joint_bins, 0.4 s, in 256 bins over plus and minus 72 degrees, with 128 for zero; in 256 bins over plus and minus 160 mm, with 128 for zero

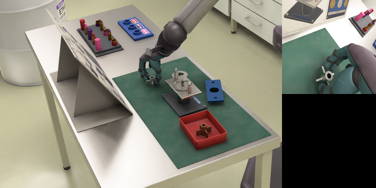R joints -3 45 -15 93 -44 32 97, 600 -159 25, 0 0 -100, 40 -92 0, 35, tips 15 21 125, 23 70 126, 6 71 125, -10 41 66, -21 39 59. Torso joints 671. Base. Camera 1104 1179 903, -27 -79 -55, -92 38 -10

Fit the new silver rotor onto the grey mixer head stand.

128 128 128 128 128 128 128 54 128 132 128 128 122 128 128 123 128 128 128 128 128 128 128 128 128 128 128
